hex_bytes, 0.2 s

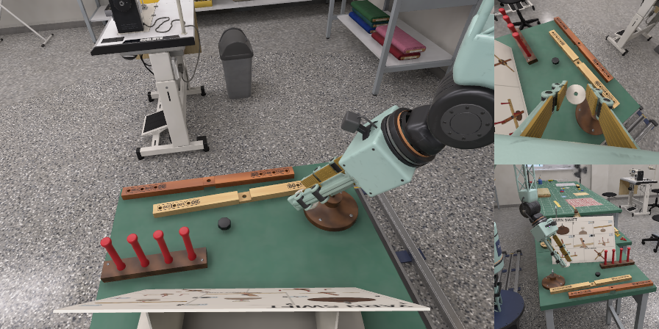R 99 506 458, -51 80 32, 55 1 84, 51. Camera 623, -4 68 73, 100 5 0

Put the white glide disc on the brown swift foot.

79B9E26F87897FB8A6C3F
